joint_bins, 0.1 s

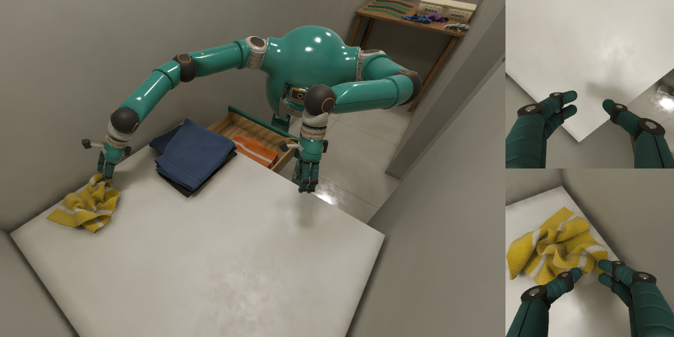R joints 110 68 -92 40 -104 64 -34, 707 -609 875, 30 -50 -81, -81 -58 7, 23, tips 0 -20 145, 12 20 147, -12 20 147. L joints 129 39 -79 66 -91 90 -111, 653 45 966, 27 5 -96, -94 -22 -27, 36, tips 0 27 145, 12 -26 147, -12 -26 147. Torso joints 366. Base. Camera 1078 -16 1490, -64 -13 -76, -23 97 2

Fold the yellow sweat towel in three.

127 129 128 127 130 128 123 49 128 128 128 128 128 128 128 128 128 128 128 128 128 128 128 128 74 128 128 128 128 128 128 128 128 128 128 128 128 128
